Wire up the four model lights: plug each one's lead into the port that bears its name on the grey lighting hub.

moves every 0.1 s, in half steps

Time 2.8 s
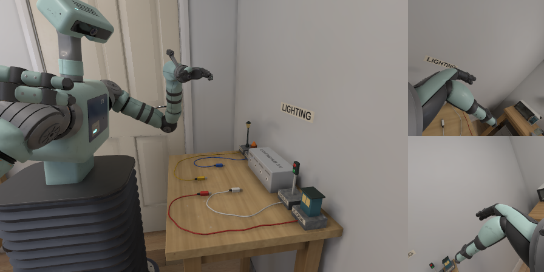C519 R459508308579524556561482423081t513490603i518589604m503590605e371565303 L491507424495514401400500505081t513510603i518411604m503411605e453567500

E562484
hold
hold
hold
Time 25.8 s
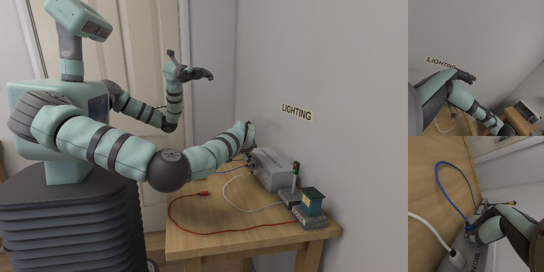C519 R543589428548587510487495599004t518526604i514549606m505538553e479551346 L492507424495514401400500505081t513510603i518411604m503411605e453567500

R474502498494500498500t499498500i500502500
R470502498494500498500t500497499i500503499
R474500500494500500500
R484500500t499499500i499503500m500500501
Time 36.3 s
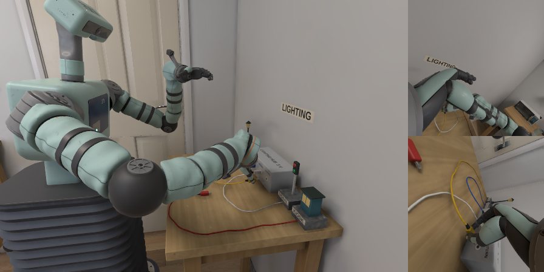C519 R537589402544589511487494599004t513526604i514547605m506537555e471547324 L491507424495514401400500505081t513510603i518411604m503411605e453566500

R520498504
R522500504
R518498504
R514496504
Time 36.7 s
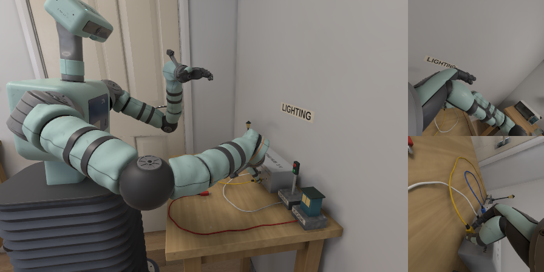C519 R542590402543590510486495599004t512526604i514548605m506537556e473547328 L491507424495514401400500505081t513510603i518411604m503411605e453566500

R512496504500502500500
R510496502
R508496502
R506496502
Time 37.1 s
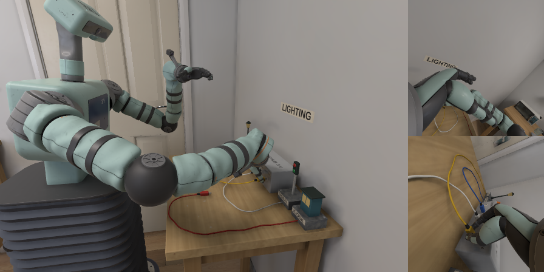C519 R545589403542590510487495599004t513526604i514547605m506537556e475547331 L491507424495514401400500505081t513510603i518411604m503411605e453566500

Rt500507498i501494498
Ri501493498m500500499
Rt500509498i501492498m500501498
Rt499509497i501491497
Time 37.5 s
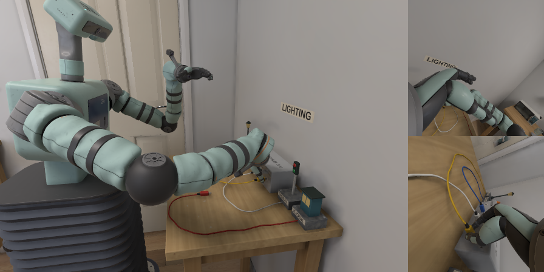C519 R545589403542590510487495599003t514526604i514547605m506537555e475547331 L491507424495514401400500505081t513510603i518411604m503411605e453567500

Rt500513496i502487495
R502498500t501524490i504477488
R504498500t503533484i506469481
R506496500t503533483
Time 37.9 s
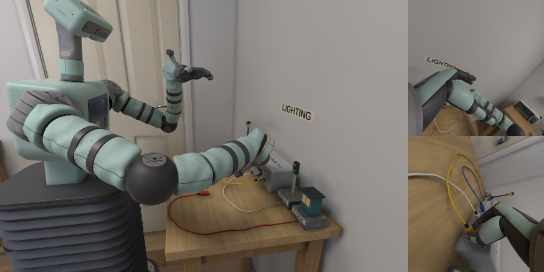C519 R545590403542590510487495599002t514527604i514546605m506538554e475547332 L491507424495514401400500505081t513510603i518411604m503411605e453567500

R508498500i506469480m500500499
R512498500
R516498500
R516500500
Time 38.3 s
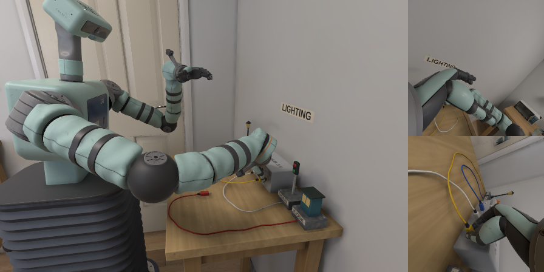C519 R547589403542590510487495599001t514528604i514547605m506538553e476547333 L491507424495514401400500505081t513510603i518411604m503411605e453567500

R512500498
R510500498
Rt501531484
hold
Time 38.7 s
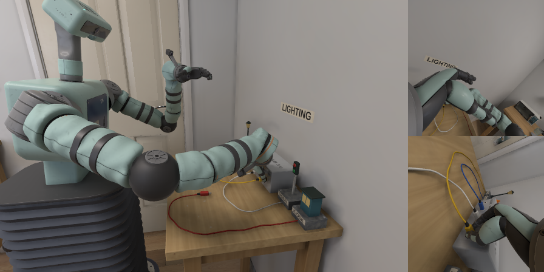C519 R547589403542590510487495599001t515528604i514547605m506538553e476547334 L491507424495514401400500505081t513510603i518411604m503411605e453567500

hold
R504500498t501529486i505471483
R500500498t501522491i504477489m500500499
R496498500t500516494i503482492
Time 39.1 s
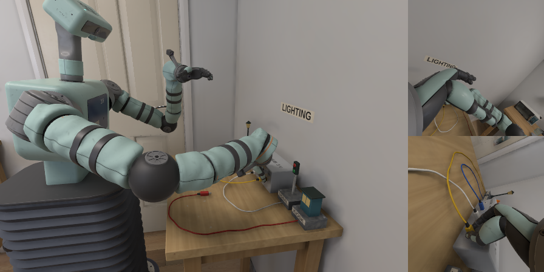C519 R547589403542590510487495599002t515528604i514547605m506538553e476547333 L491507424495514401400500505081t513510603i518411604m503411605e453567500

R494498500t500512496i502486494
R492498502t500510497i502488496
R490496502t501508498i502490497
Rt501507498i501492497
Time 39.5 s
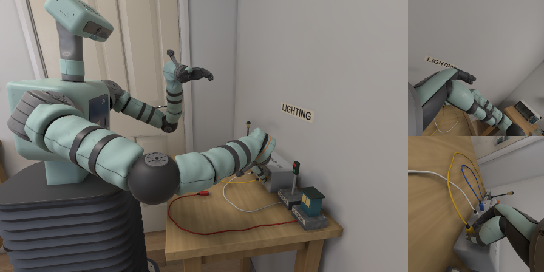C519 R546589403543590510487495599003t513526604i514547606m506538552e475547332 L492507424495514401400500505081t513510603i518411604m503411605e453567500

Rt502507498i501493497m500500501
Rt502506499i501494498
Rm500500502
Rt502504499i501496499
Rt500502499i500499499m499500500
R492496500t500500499i500500499m500500499
R490494500t500499500i500501500
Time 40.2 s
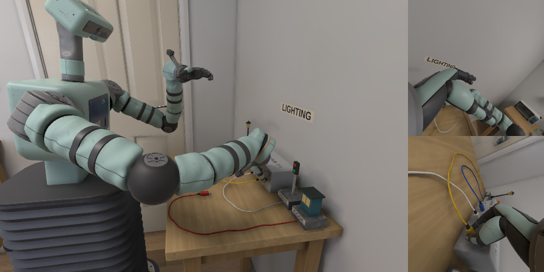C519 R546589403543590510487495599005t512525604i513548605m505538554e475547332 L491507424495514401400500505081t513510603i518411604m503411605e453566500

R490488500t501498500i500502500
R486476500t501498500i500503500
R478464498t500495500i499507500m500500501
R458456496t500490500i499513500m500498503
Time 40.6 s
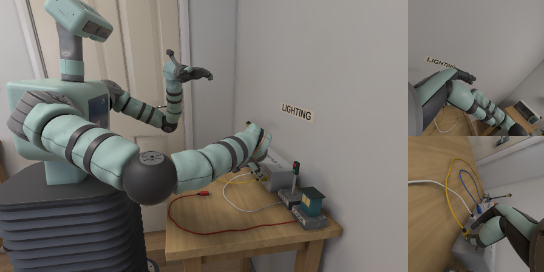C519 R543585403543590510487495599009t513523604i513552605m506538553e474545329 L491507424495514401400500505081t513510603i518411604m503411605e453566500

R436456492500502500500t500485500i499517500m500499506
R416462488t500489500
R402470488500504500500t500494500i500508500m499500505
R396482488500504500500m499500504
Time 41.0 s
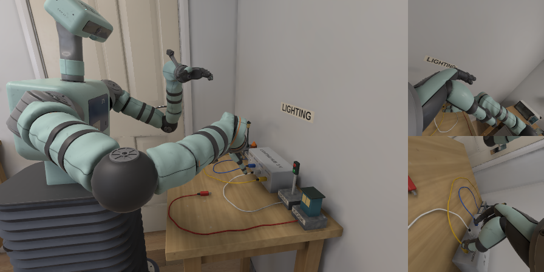C519 R526577401544589509490495599030t512510604i512568605m506536559e467539316 L491507424495514401400500505081t513510603i518411604m503411605e453567500

R394492488500504500500
R394500488
R396508488500502500500
R410514490500504500500
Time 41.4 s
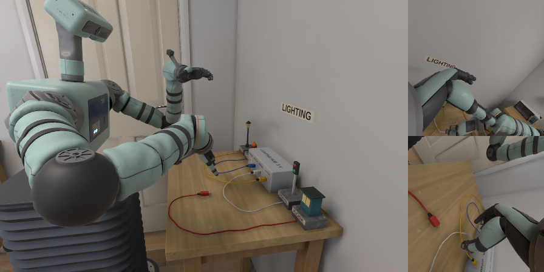C519 R503577398545589508492495600030t512509604i512569605m505536562e458535305 L491507424495514401400500505081t513510603i518411604m503411605e453567500

R426520492
R452522496500502502500
R474522500
R488512500
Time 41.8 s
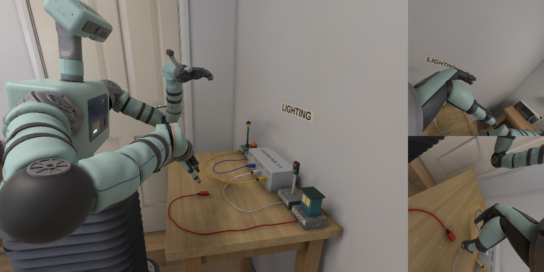C519 R492582396545589507495495600030t512509604i512569605m505536562e453537302 L491507423495514401400500505081t513510603i518411604m503411605e453567500

R496502502500500500500
R498498502
hold
R498500500t500504500i500497500
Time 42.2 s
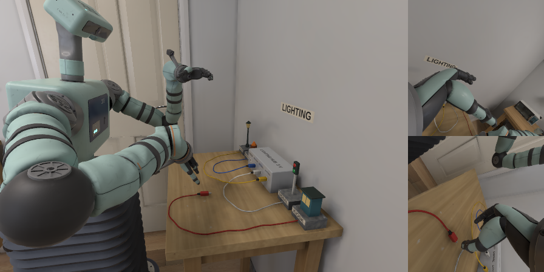C519 R492583396545589507495495600030t512509604i512569605m505536562e453537302 L491507424495514401400500505081t513510603i518411604m503411605e453567500

R504516502t500506500i500495500
R508532502500498500500
R512540502t500505500i500495500
R512542502t500504500i500495500
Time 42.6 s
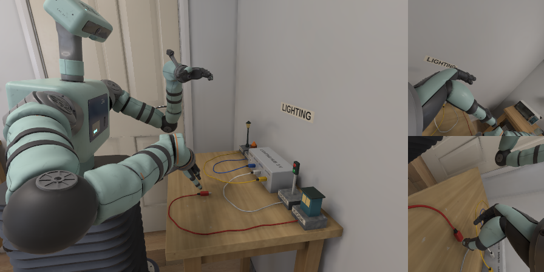C519 R494590397545589507494495600023t513515604i512564605m505536562e453542303 L491507424495514401400500505081t513510603i518411604m503411605e453567500

R508536502t500504500i500494500
R506528502500498498500t500504500i500494500m500500501
R504520500t500504500i500494500
R502510500500500500500t500504500i500494500
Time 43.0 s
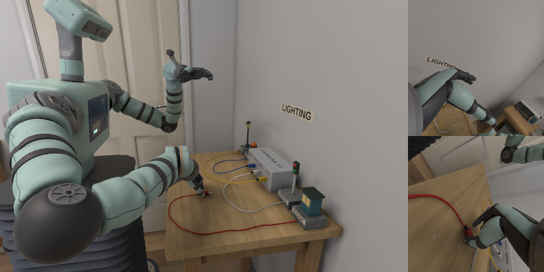C519 R496597397545589508493495600015t513519605i513558606m505536562e453546304 L491507424495514401400500505081t513510603i518411604m503411605e453566500

R500502502t500504500i500494500
R498498502t500504500i500494500
Rt500505500i501494500
Rt500505500i501494500
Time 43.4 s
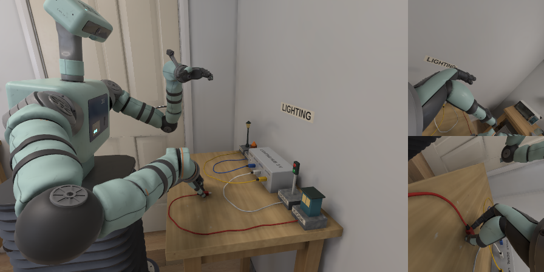C519 R497598397545589508493495600007t513524605i513551606m505536563e453546304 L491507424495514401400500505081t513510603i518411604m503411605e453567500

Rt500505500i501494500
Rt500501500
Rt501504499i501494498m500500499
Rt501509497i502491496m500500497
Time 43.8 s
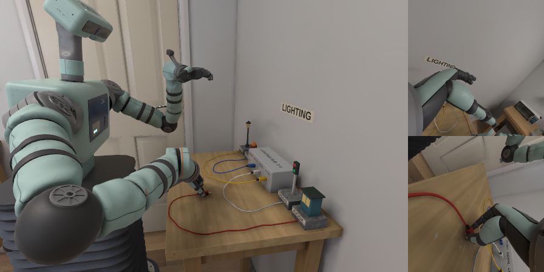C519 R496598397545589508493495600004t513525605i514547606m505536563e453546304 L491507424495514401400500505081t513510603i518411604m503411605e453567500

Rt501512496i502490495
Rm500500497
R498494502t501512497i501489496m500500497
R498484504t501511497
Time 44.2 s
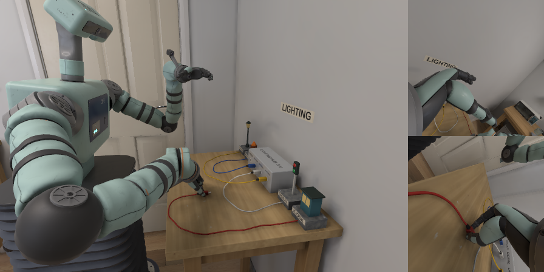C519 R497597397545589508493495600002t513527604i514547605m505536559e453546304 L491507423495514401400500505081t513510603i518411604m503411605e453567500

R502470508m500500497
R510454522
R520446538500498500500
R532450556m500500498
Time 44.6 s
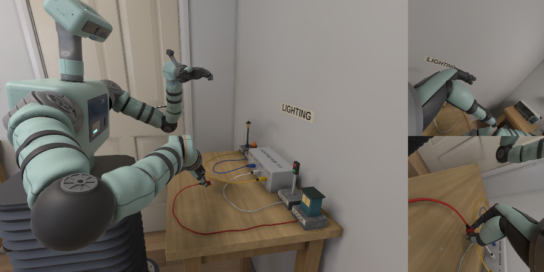C519 R499589401545589508492495600002t513527604i514547606m505536556e458543307 L491507423495514401400500505081t513510603i518411604m503411605e453567500

R540458568500498500500
R546466574500496500500
R548474576m500501498
R550484576502496498500
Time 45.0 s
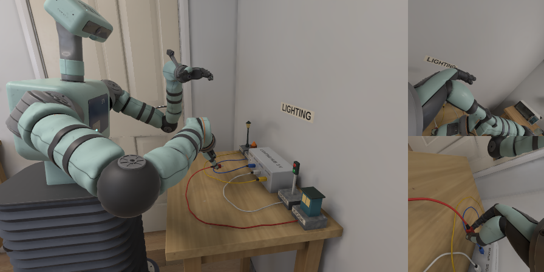C519 R510582417544589509490495599003t513527604i514547606m505537554e470543322 L491507424495514401400500505081t513510603i518411604m503411605e453566500

R552492576
R554500574500498498500
R556510568500496498500
R552518554
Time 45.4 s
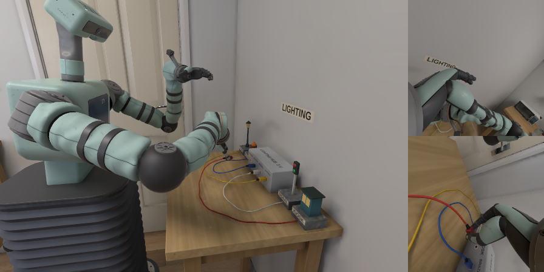C519 R522583433544589510487495599003t513527604i514547606m505538553e479545339 L491507424495514401400500505081t513510603i518411604m503411605e453566500

R544524538
R532522522
R520518510
R508510502
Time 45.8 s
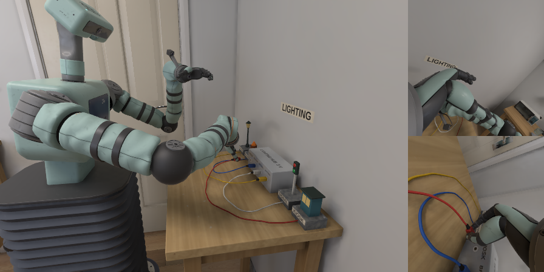C519 R530588439544589511487495599003t513527604i514547606m505538553e480548349 L491507424495514401400500505081t513510603i518411604m503411605e453566500

R500502498500500500500
hold
hold
R508500500
